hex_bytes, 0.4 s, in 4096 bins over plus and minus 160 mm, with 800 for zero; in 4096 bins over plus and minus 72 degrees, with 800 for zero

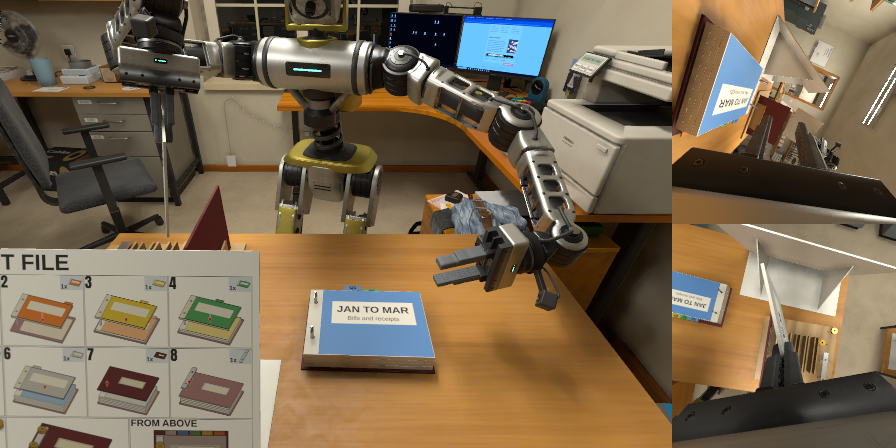R -274 199 559, -1 90 -44, -90 -20 -38, 3. L 176 382 446, -97 12 -19, -9 -98 -18, 34. Base. Camera 1327, 0 55 84, 100 -1 0

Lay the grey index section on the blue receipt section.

A863F57E67958515D1FFF633BF6A708AA68059DB19800800800
